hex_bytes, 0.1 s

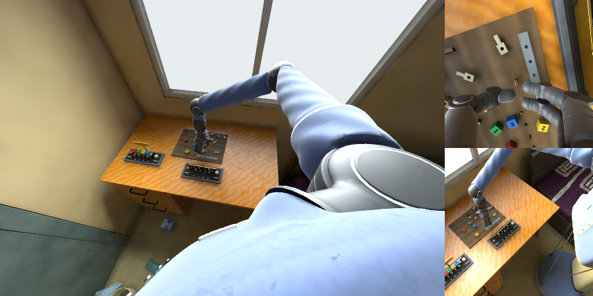R -134 860 637, 0 100 0, -53 0 -85, 11, tips 0 -18 159, 15 16 160, -15 17 160. Base. Head -30 53. Camera 1665, 0 80 60, 100 0 0

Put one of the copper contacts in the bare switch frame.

7FB7F183A800800800EBF800800800800800800800800800800800800800800
